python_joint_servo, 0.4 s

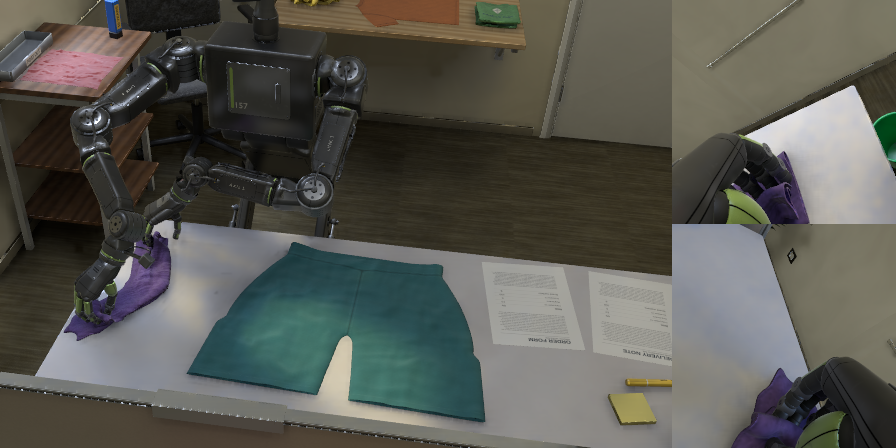R joints 77 28 -101 68 -135 66 -88, 634 -234 757, 0 0 -100, 82 -58 -1, 11, tips 16 36 122, 21 60 124, 4 64 125, -13 59 121, -28 61 109. L joints 52 -2 -86 94 36 -64 27, 322 -205 759, 1 1 -100, -37 93 1, 49, tips 15 -15 124, 21 -79 125, 4 -79 125, -12 -79 122, -27 -81 110. Torso joints 368. Base. Camera 1849 489 2027, -79 -12 -60, -18 98 4
right.servo_j([1.338, 0.494, -1.757, 1.186, -2.348, 1.157, -1.532])
right.gripper.move(0.011)
right.move_thumb(0.016, 0.036, 0.122)
right.move_index(0.021, 0.060, 0.124)
right.move_middle(0.004, 0.064, 0.125)
right.move_ring(-0.013, 0.059, 0.121)
right.move_little(-0.028, 0.061, 0.109)
left.servo_j([0.910, -0.030, -1.502, 1.648, 0.628, -1.114, 0.468])
left.gripper.move(0.049)
left.move_thumb(0.015, -0.015, 0.124)
left.move_index(0.021, -0.079, 0.125)
left.move_middle(0.004, -0.079, 0.125)
left.move_ring(-0.012, -0.079, 0.122)
left.move_little(-0.027, -0.081, 0.110)
torso.move(0.368)
base.move(0.000, 0.000, 0.000)

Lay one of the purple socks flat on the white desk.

right.servo_j([1.339, 0.494, -1.757, 1.178, -2.345, 1.153, -1.538])
right.gripper.move(0.014)
right.move_thumb(0.015, 0.032, 0.124)
right.move_index(0.021, 0.060, 0.125)
right.move_middle(0.004, 0.062, 0.125)
right.move_ring(-0.013, 0.056, 0.122)
right.move_little(-0.028, 0.058, 0.109)
left.move_thumb(0.015, -0.014, 0.125)
left.move_little(-0.028, -0.080, 0.110)
